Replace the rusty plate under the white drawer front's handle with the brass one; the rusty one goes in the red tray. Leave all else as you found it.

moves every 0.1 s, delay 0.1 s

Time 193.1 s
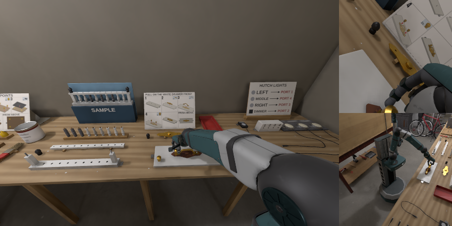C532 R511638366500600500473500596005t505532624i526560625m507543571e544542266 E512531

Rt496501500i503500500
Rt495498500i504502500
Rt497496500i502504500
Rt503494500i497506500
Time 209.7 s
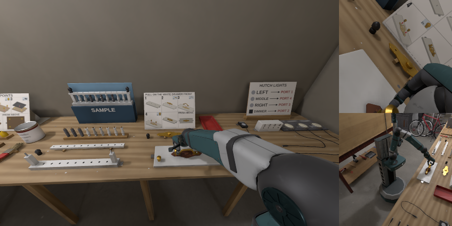C532 R511638366500600500473500596010t513529625i516564626m506544570e544542266 E512531

Rt497515497i505486496
Rt497516497i504486496
Rt498517497i503485496
Ri501485496
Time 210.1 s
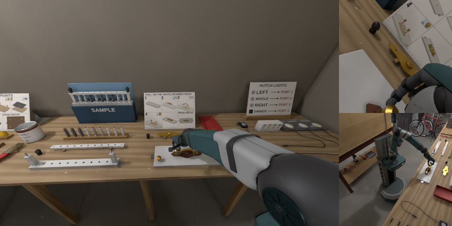C532 R511638366500600500473500596008t507531625i524562626m506544570e544542266 E512531

Rt501516498
Rt495503500i503498500
Rt494500500i505501500
Rt495499500i504502500
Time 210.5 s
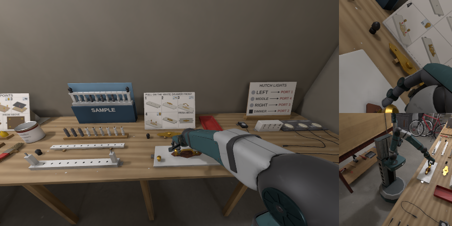C532 R511638366500600500473500596003t501534625i529559626m506544570e544542266 E512531

Rt501495500i499505500
Rt509492500i491508500
Rt515492500i485508500
Rt515494499i486506500
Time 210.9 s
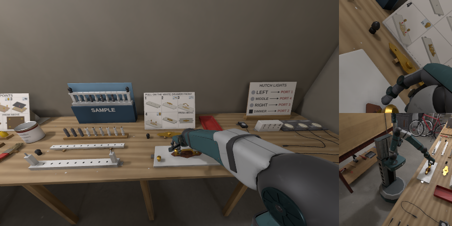C532 R511638366500600500473500596011t503529625i526565626m506544570e544542266 E512531

Rt510501499i492499499
Rt505509498i498491498
Rt502514497i501485497
Rt498513497i501486497
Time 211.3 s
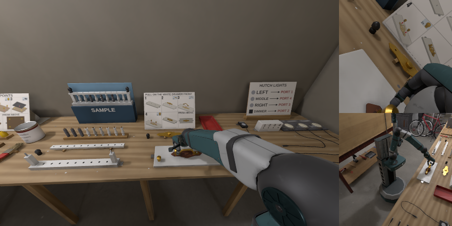C532 R511638366500600500473500596012t515528624i516565625m506544570e544542266 E512531

Ri502487497
Rt497513497i503487497
Rt497514497i504487496
Rt497515497i505487496
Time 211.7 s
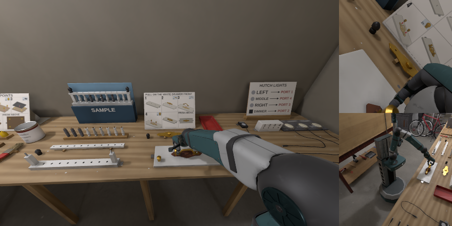C532 R511638366500600500473500596011t513529624i517564625m506544570e544542266 E512531

Rt497516497i505486496
Rt497517497i504486496
Rt499517498i502485497
Rt501517498i500485496
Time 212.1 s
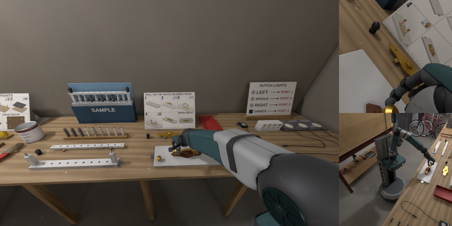C532 R511638366500600500473500596006t506532625i525561625m506544570e544542266 E512531

Rt496504500i503497500
Rt495501500i503501500
Rt495499500i504502500
Rt499497500i501504500
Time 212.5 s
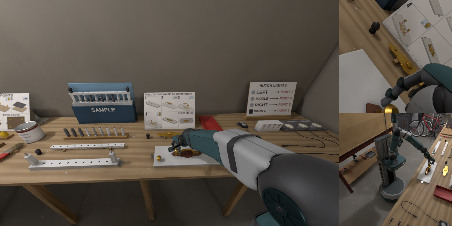C532 R511638366500600500473500596003t499534625i531560626m506544570e544542266 E512531

Rt506493500i495507500
Rt513491500i487509500
Rt516492500i484507500
Rt512498499i489501499
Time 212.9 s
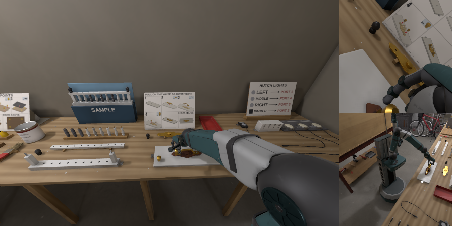C532 R511638366500600500473500596014t507527625i523568626m506544570e544542266 E512531

Rt506506499i495493499
Rt502513497i500487497
Rt501515497i501486497
Rt498513497i502487497
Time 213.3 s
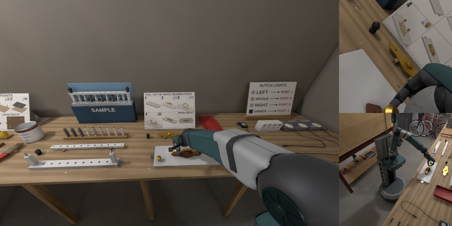C532 R511638366500600500473500596011t515529624i515565625m506544570e544542266 E512531

Ri503487497
Rt497513497i504487497
Rt496514497i504487496
Rt496516497i505486496
